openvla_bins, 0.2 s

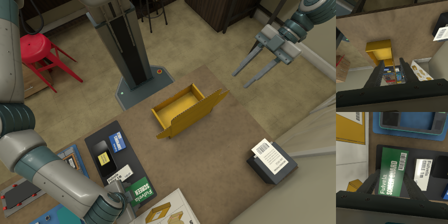R -146 340 631, 6 36 93, -50 -80 33, 75. L 267 -120 564, -50 61 62, 54 77 -33, 50. Base. Camera 718, -6 -35 -93

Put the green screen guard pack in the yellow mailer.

127 122 119 128 128 128 133 128 128 128 128 128 128 99 128 128 128
